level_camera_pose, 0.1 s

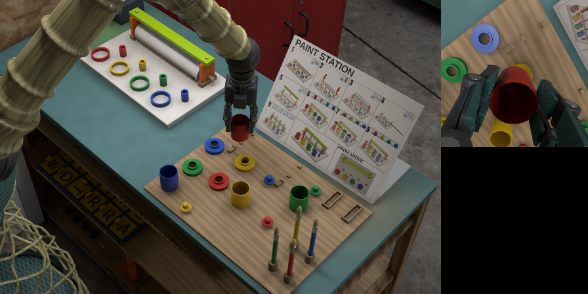R 52 1244 1242, 0 100 0, 100 0 -10, 47. Base. Camera 1407, 0 73 68, 100 0 0
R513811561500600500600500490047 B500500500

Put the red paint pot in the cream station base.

R503812570499600501600501491038
